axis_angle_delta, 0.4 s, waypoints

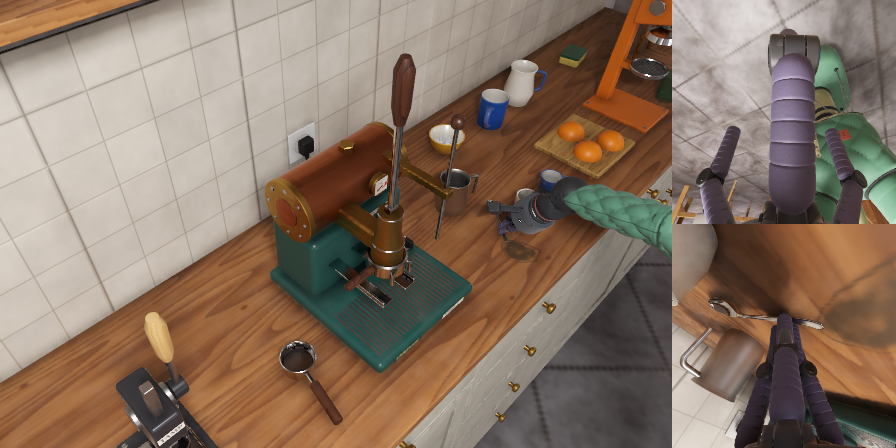R 300 -833 18, 30 -45 -84, -46 71 -54, 2. L 571 -15 55, 0 0 -100, 0 -100 0, 102. Camera 690 138 995, 1 -71 -71, -100 -2 0

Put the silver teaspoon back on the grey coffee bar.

right position: 0.7 -3.5 -0.4; rotation: 0.06 0.04 -1.00 9.5; gripper: 0.0
left position: 0.0 0.0 0.0
